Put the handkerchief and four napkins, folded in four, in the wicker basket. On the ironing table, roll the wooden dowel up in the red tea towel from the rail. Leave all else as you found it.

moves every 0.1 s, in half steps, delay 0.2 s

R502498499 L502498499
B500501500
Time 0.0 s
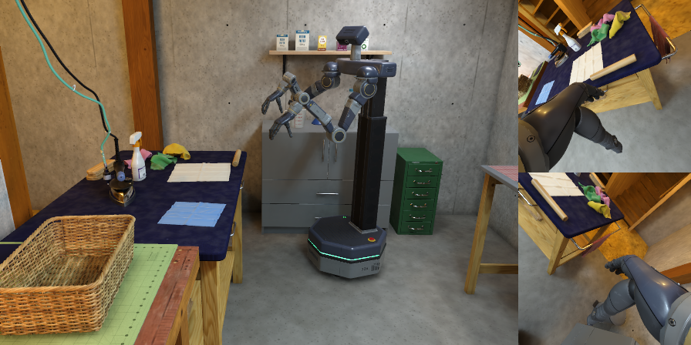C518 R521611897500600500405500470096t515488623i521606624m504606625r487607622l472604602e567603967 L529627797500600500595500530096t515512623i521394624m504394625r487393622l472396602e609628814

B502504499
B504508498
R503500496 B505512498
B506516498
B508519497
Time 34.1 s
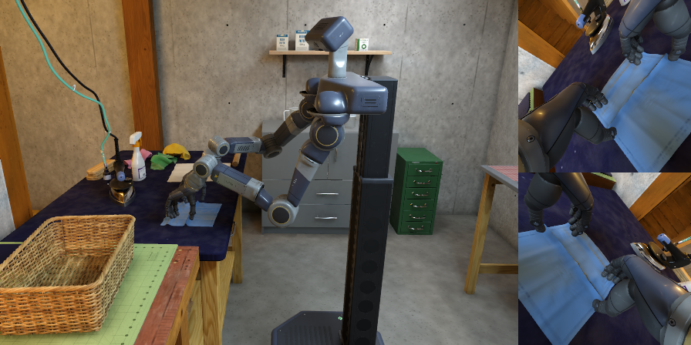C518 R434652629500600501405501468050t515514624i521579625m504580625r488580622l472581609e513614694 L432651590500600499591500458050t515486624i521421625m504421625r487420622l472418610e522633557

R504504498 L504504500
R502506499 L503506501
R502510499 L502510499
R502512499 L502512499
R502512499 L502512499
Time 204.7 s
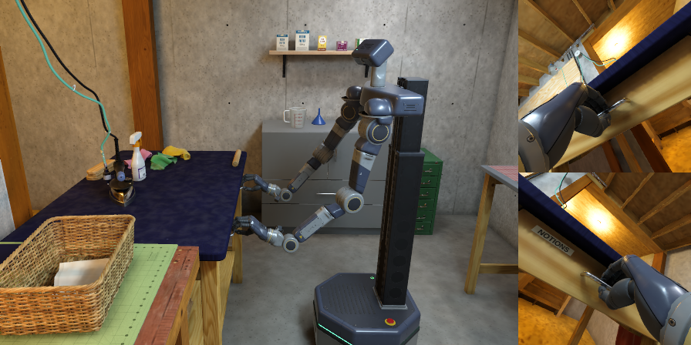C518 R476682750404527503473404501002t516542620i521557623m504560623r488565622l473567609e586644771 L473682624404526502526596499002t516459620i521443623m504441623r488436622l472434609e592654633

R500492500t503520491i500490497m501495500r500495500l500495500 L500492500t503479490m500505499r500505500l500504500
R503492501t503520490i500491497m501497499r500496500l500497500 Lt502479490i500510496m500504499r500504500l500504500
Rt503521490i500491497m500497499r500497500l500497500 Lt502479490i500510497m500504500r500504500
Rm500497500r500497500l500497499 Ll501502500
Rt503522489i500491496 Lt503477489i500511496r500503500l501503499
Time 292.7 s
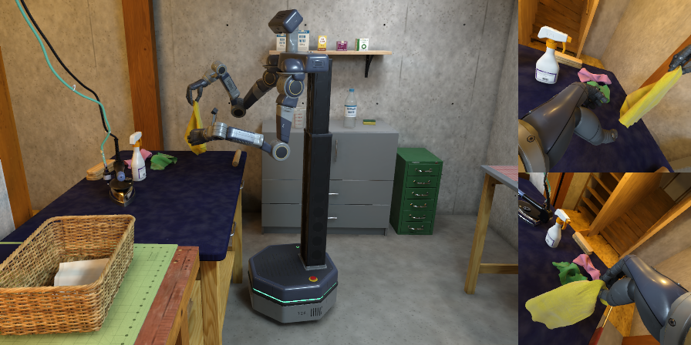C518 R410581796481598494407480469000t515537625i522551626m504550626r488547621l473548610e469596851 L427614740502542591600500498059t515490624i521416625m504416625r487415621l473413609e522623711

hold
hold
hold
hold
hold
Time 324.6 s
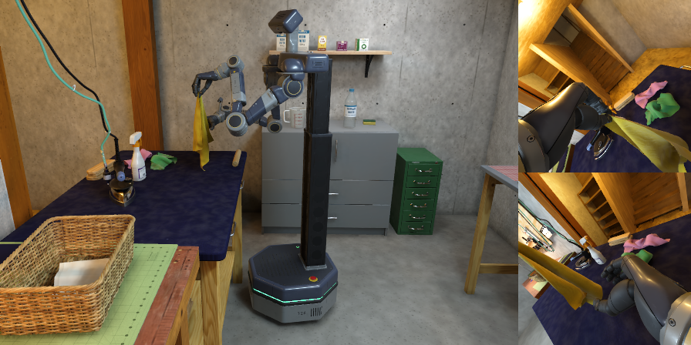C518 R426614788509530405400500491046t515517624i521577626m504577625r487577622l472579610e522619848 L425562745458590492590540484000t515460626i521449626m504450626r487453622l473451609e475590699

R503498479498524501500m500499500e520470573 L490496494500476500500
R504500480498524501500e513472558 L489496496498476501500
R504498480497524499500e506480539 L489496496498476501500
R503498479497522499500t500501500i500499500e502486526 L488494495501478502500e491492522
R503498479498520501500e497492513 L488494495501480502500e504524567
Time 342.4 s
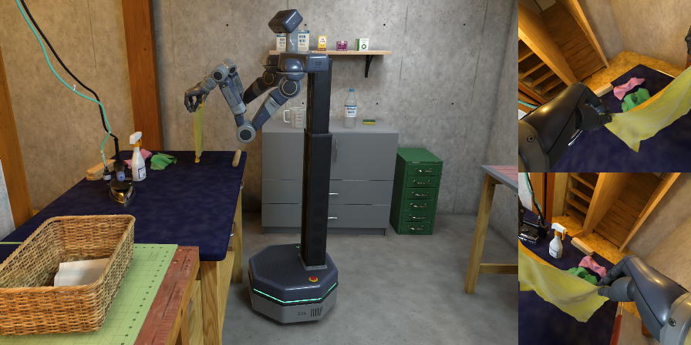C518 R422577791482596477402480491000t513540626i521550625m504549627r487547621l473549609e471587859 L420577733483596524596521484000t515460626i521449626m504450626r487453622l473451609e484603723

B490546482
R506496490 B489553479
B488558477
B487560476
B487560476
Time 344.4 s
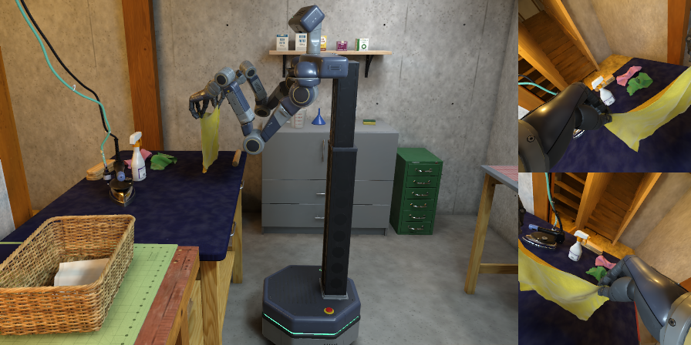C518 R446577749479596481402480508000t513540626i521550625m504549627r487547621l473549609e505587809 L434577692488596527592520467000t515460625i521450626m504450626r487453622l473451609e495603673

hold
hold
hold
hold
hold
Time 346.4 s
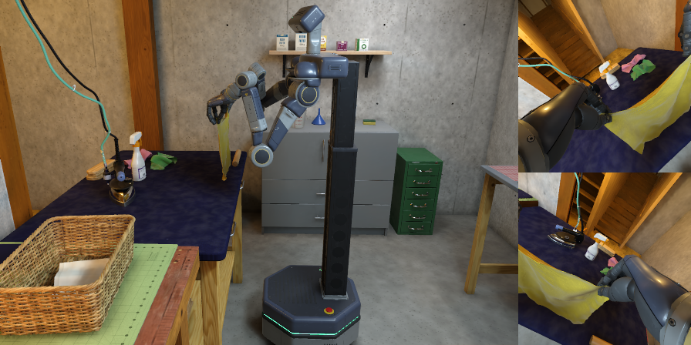C518 R460580729482597482402481496000t513540626i521550625m504549627r487547621l473549609e495582803 L456580671487597522594519473000t515460625i521449626m504450626r487453622l473451609e503610639

R508514476502492499500 L518514473497496499500e525510483
R506516481502492499500 L514516478497496499500e522510487
R504516485502492499500 L508516485496494497500e522510491
R502514490502492499500 L506516490496494497500e522508494
R495518498501494497500 L497518495e518508496
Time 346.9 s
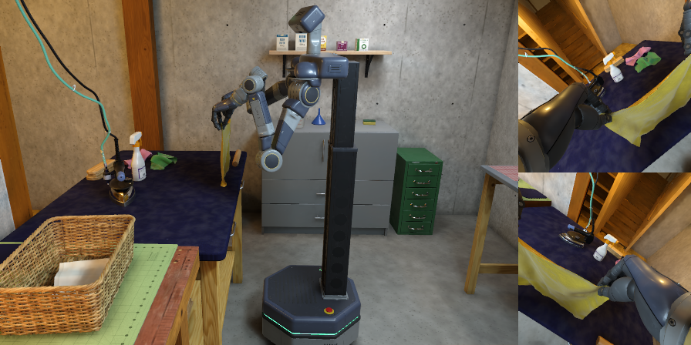C518 R462585723484597483402482488000t513540626i521550625m504549627r487547621l473549609e494583800 L460585664487597519596517478000t515460625i521449626m504450626r487453622l473451609e511612634

R483522502501496493500 L484520499500498496500e509506500
R470522502500500491500 L470522502500500491500
R458526501500500491500 L457526503498500492500
R453530501499500494500 L454528502499500494500
R456528502500500496500 L456530502500500496500
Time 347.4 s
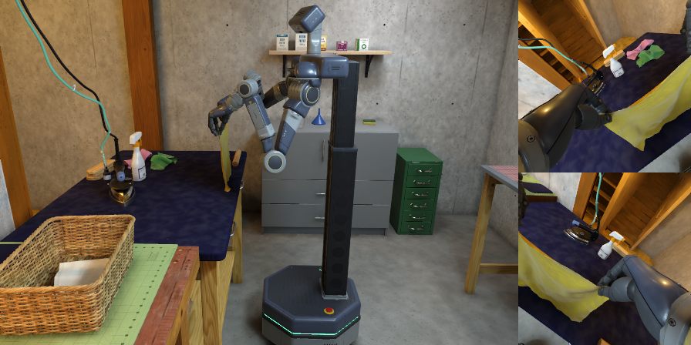C518 R456591722491598483402489485000t513540626i521550625m504550627r487547621l473549609e496586801 L454591663492598517597512480000t515460625i521449626m504450626r487453622l473451609e512613634

R461528502501500497500 L461528502498500496500
R462528501e507516492 L461528502
R461528502499500498500e506516490 L459530502499500498500
R459530502501500497500e501508493 L459532502
R456532502 L458530501499498498500
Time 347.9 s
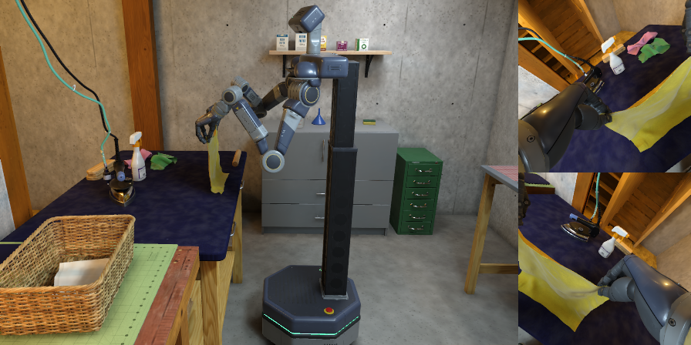C518 R443600723495598483401492485000t513540626i521550625m504550627r487547621l473549609e498589799 L442600664496599516598507479000t515460625i521449626m504450626r487453622l473451609e512613635

R456532502502500499500 L456530502
R458532501501500497500 L456532502497500499500
R456532502 L456532502
R456534502501500497500 L456532502499500498500
R456534502 L456534502
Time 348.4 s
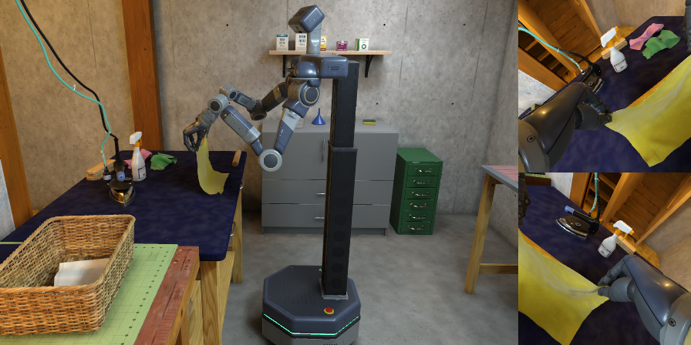C518 R430609723497599485401495485000t513540626i521550625m504550627r487547621l473549609e497591797 L429609664498599515598505479000t515460625i521449626m504450626r487453622l473451609e510613636

R454534502e488494488 L454536502499500498500
R453536501501502497500 L454536502499500498500
R452536502 L452536502499500498500
R452536502500500500500 L452536502499498498500
R453538503499500498500 L452536502
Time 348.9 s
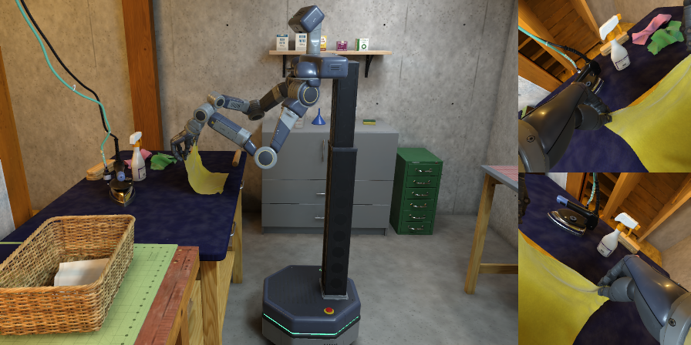C518 R417620723500599486401498486000t513540626i521550625m504550627r487547621l473549609e493590793 L415620664502599514598501479000t515460625i521449626m504450626r487453622l473451609e505610636

R450538502501500497500 L450538502497500499500
R462528501 L463530502
R485512501 L485512501500500500500
hold
hold
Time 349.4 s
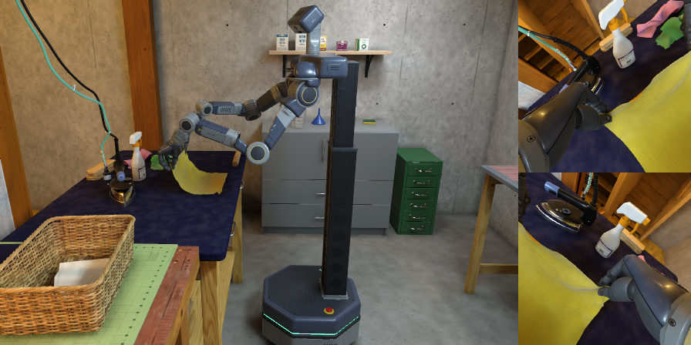C518 R406628724502599486401500485000t513540626i521550625m504550627r487547621l473549609e490589787 L404629665504599513598499479000t515460625i521449626m504450626r487453622l473451609e499606638

hold
hold
hold
R502502499
hold
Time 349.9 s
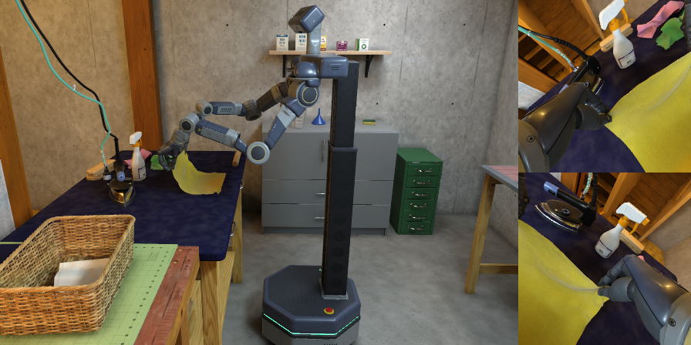C518 R406628724502599486401500485000t513540626i521550625m504550627r487547621l473549609e490589787 L404628665503599514598500480000t515460625i521449626m504450626r487453622l473451609e499606638

hold
hold
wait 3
R505498502 L505500502
R523500502500500504500 L525500501501500506500
R544500503501500511500e528520524 L545500500501500511500
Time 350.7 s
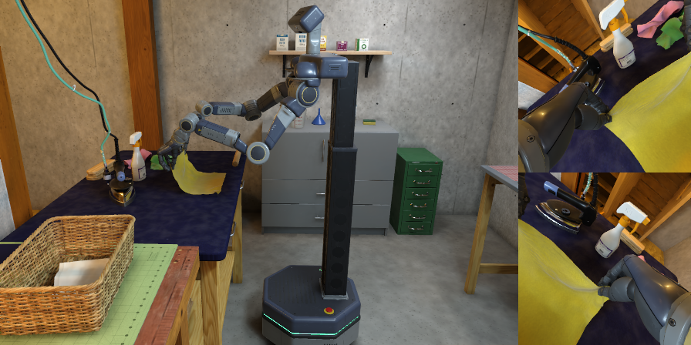C518 R406629724502599486401500485000t513540626i521550625m504550627r487547621l473549609e490589787 L404628665503599514598500480000t515460625i521449626m504450626r487453622l473451609e499606638

R553500503502500513500 L552500501499500512500
R555500502499500512500 L555500502499500512500
R552504501499500512500 L553502503501500511500
R550506502502500513500 L550504502502500513500
R552510501502500513500e547532515 L552510501500500513500
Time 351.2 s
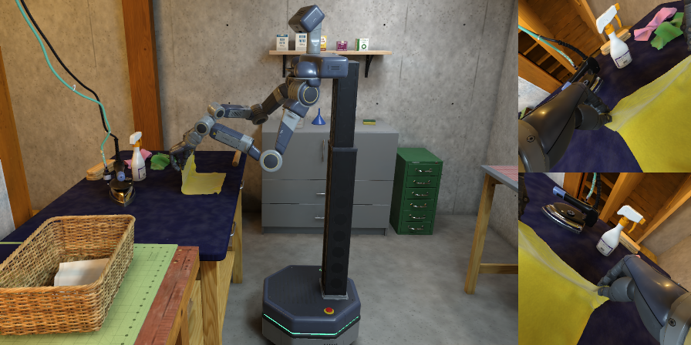C518 R419629724491599486402489486000t513540626i521550625m504550627r487547621l473549609e501597794 L417629665492599514597511480000t515460625i521449626m504450626r487453622l473451609e515616640

R555514502501500515500e554536511 L555514502499500516500
R555520504502500517500 L556520501499500516500
R556524501503500516500 L556524501499500516500
R552528501503500516500 L552528501499500516500
R547532501503500514500 L547532501499500516500
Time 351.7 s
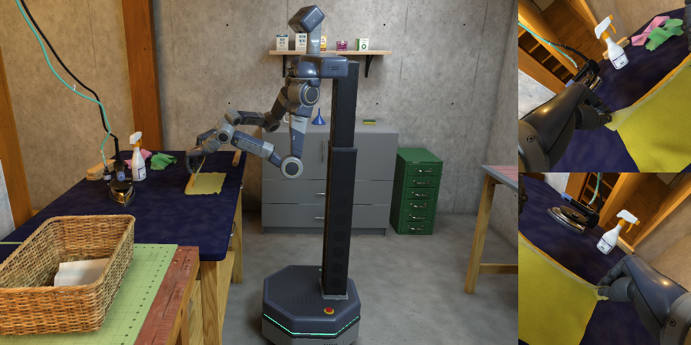C518 R431633725477597488404476486000t513540626i521550625m504549627r487547621l473549609e514606796 L430633665479597514595524480000t515460625i521449626m504450626r487453622l473451609e532623646

R542532499503500514500e573528489 L542532499498498514500
R538530499502500513500e564520491 L538530499497498513500
R535532498502502513500e559514493 L536532500499500512500
R535534498502502513500e550508498 L533534499499500512500
R532534498504500512500 L531536500498500514500
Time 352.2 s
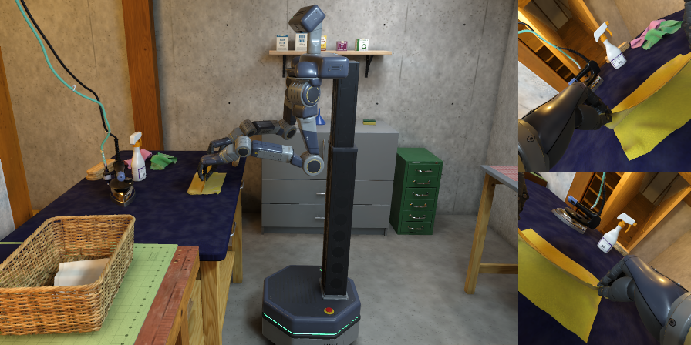C518 R443643725463592490409462486000t513540626i521549625m504549626r487547621l473549609e539617792 L442642665464592512590538480000t515460625i521450626m504450626r487453622l473451609e558623663

R530536498504500512500 L531536500498500514500
R528540497504500512500 L527538500499500512500
R524538499503500510500 L521538498499498512500
R513522500501500506500 L514524497
R504506500
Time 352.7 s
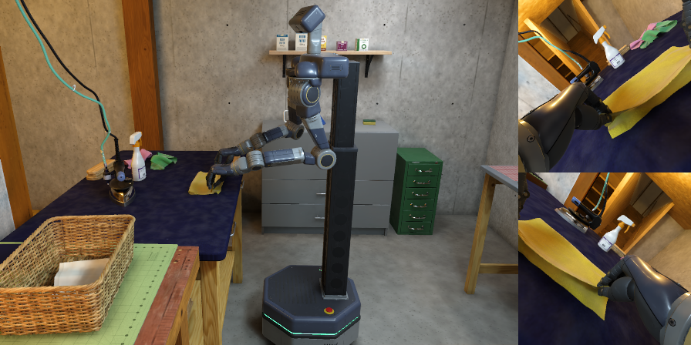C518 R451653724453588493414452485000t513540626i521549625m504549626r487547621l473549609e547616794 L449652665453587511585549481000t515460626i521450626m504450626r487453622l473451609e570618669

hold
hold
L502498499498500501500
hold
hold
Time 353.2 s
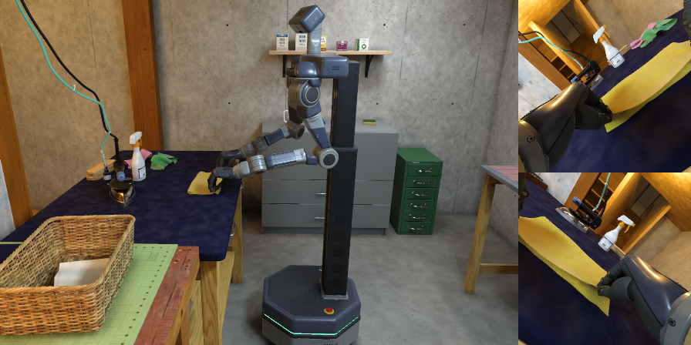C518 R451654724452587492414451485000t513540626i521549625m504549626r487547621l473549609e547616794 L450653665452587510585549480000t515460626i521450626m504450626r487453622l473451609e571618670

R502498499
hold
R502498499
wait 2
Rt504518494i500492497m500495497r500502500l499501501 Lt502484494i500509497m500503498r500499500l499499500
Rt503506497i500501499m500504498r499509501l498508501 Lt501495497i500499499m500495499r500492501l499492501
Rt502493499i500512501m500514500r499517502l499513501 Lt500507499i500488501m500487500r499482502l499486501
Rt502489499i499515500m500516500r500513500l500515500 Lt500512499i499485500m500486500r500487500l500483500
Rt502486499i500515499m500513500r501509499l501509500 Lt501514500i499486499m500488500r501491499l501491499
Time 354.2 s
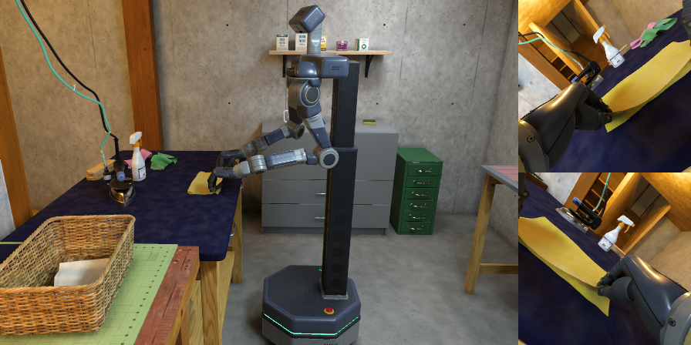C518 R451653724452587493414451485000t513540625i521551625m504552625r487552622l472553610e547616794 L450653665452587510585549480000t515459625i522448626m504447625r487449622l472447610e571618670

Rt501492500i500508500m500505500r501505499l501507499 Lt500508500i500493499m500495500r501495499l501494499
Rt500497500i500503500 Li500498500
hold
R507500501t500498500r500501500 L504500500l500499500
R513498500 L511498499
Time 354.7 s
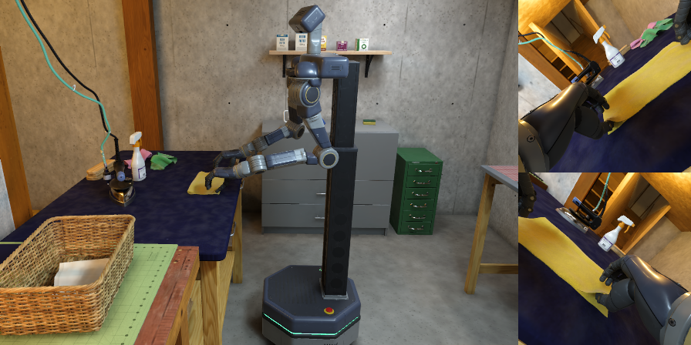C518 R451653724452587493414451485022t515529624i521566625m504566626r488565622l473567609e547616794 L450653665452587510585549480023t515472624i521434625m504434625r488435622l473433609e571618670

R523496502t500497500m500501499r500501500l500501500 L520496499t500502501m500499500r500499500l500499500
R532496502t500497500 L528496497
R534496501t500499500i500501500m500501500r500501500 L529494495t500501500i500499500l500499500
R530494503 L527494496
R522490505502500499500t500498500i500503500m500503500r500503500l500503500 L520490495499502498500t500502500i500497500m500497500r500497500l500497500
